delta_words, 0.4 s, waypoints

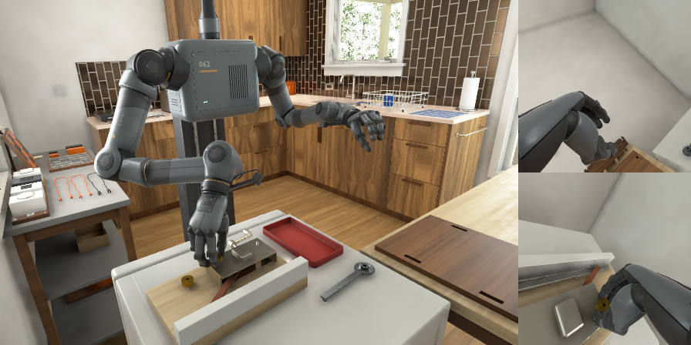R -112 403 593, 2 100 -1, -34 -1 -94, 22, tips 17 26 123, 25 64 125, 6 66 124, -13 40 66. L 311 229 873, 15 65 -75, -13 76 63, 36, tips 17 -21 124, 26 -73 125, 6 -73 124, -13 -40 67. Camera 482, -1 33 94, 100 4 0

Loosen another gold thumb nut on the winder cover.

R up 1 ccw 30 close 20t503531488i499484494m500487494r500500495 L right 0 open 1t500499500i500500500m500499500r500500500
